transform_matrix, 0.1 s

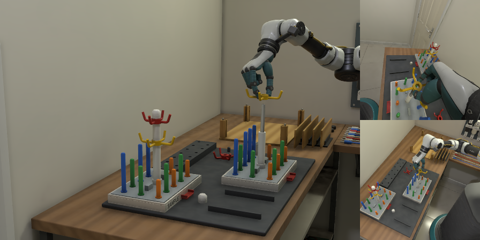R 437 -304 268, -10 32 -94, 93 37 3, 14, tips 15 25 124, 16 62 126, 7 45 63, -10 43 56, -22 41 51. Base. Camera 924 1208 541, -15 -96 -22, -99 16 0
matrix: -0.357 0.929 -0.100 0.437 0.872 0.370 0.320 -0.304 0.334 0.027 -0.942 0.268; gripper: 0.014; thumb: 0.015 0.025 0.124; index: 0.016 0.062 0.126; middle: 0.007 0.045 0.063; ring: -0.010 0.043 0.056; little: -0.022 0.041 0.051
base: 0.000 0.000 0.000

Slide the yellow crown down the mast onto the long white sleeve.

matrix: -0.371 0.922 -0.110 0.433 0.863 0.386 0.326 -0.303 0.343 0.026 -0.939 0.263; gripper: 0.000; thumb: 0.015 0.034 0.122; index: 0.017 0.052 0.123; ring: -0.011 0.042 0.056; little: -0.021 0.041 0.051
